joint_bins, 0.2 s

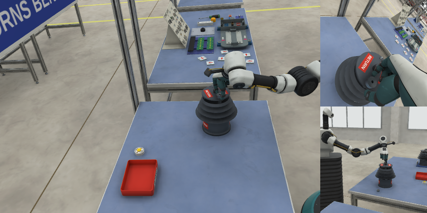R joints 60 15 56 -31 -111 78, 562 -468 223, 1 0 -100, -21 -98 0, 22, tips 16 20 124, 15 73 125, 7 43 74, -10 40 66, -21 40 59. Torso joints 344. Base. Camera 1222 419 923, -32 -77 -56, -88 46 -12

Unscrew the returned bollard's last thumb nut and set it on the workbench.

131 128 121 127 125 136 59 128 128 128 128 128 128 128 128 128 128 128 128 128 128 128 128 128 128 128
